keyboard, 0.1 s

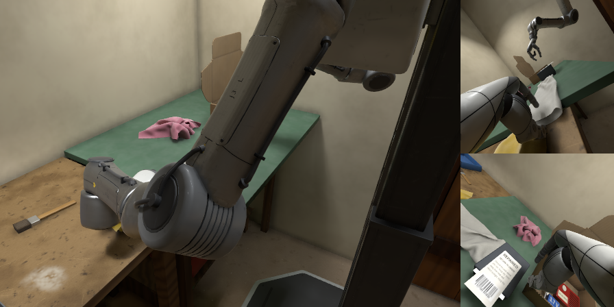R 68 378 1082, 1 100 0, -94 1 33, 17, tips 15 28 134, 17 74 136, 7 47 80, -11 43 71. L -174 537 678, 18 85 50, -27 53 -80, 26, tips 14 -22 134, 16 -80 135, 7 -47 81, -11 -43 71. Base. Camera 1350, 1 50 87, 100 -3 0

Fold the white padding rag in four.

R> x1 L> d2 f2 w3 x1
